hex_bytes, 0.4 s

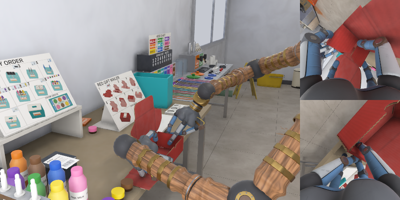R 118 574 1251, -52 86 -2, -80 -47 36, 0, tips 0 26 161, 33 5 190, -3 31 188, -32 4 190. L 6 564 1061, 30 54 78, -23 84 -49, 97, tips 0 44 179, 80 1 181, 0 -73 179, -75 0 179. Base. Camera 1377, 0 29 96, 100 0 0

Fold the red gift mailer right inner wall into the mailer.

7B982C80F7F27CD590FFF8008008007ED8157FA8117E57F38008008008008008008008008007EF8007F280980080080080080080073D7EC7FE800800800
